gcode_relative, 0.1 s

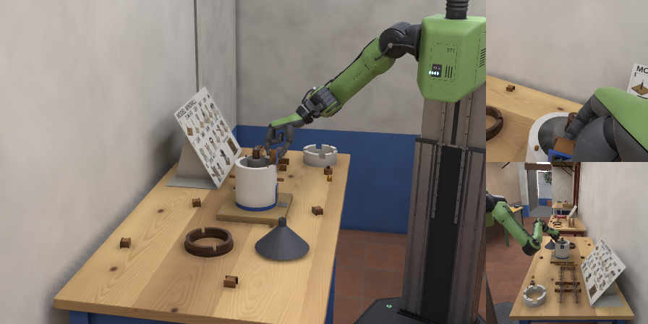R 451 -391 998, 42 0 -91, 37 -91 18, 10, tips 16 29 124, 16 65 125, 6 45 63, -10 43 56. Base. Camera 2050 622 1643, -77 -54 -34, -58 82 0

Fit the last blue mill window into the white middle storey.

G91 G1 X1.1 Y0.0 Z-0.5 A-0.6 B0.9 C0.5 S0.0
